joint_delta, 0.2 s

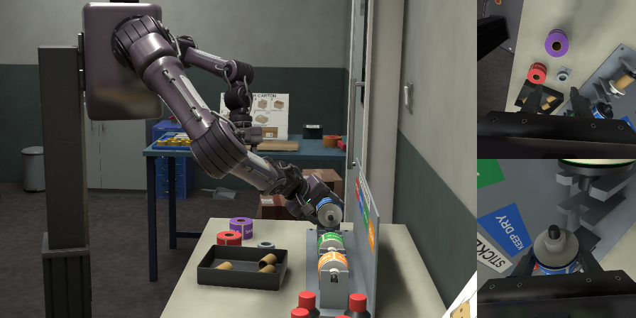R joints 31 43 -73 96 9 -34 -10, 570 -96 124, 78 27 -57, -62 18 -76, 67. L joints 77 53 -94 119 -63 -6 62, 388 104 207, 1 -33 -94, 100 0 1, 48. Torso joints 920. Base. Camera -73 -1640 614, 24 95 -20, 97 -25 0

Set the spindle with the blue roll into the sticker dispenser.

R492490507478502515519490 B500500500
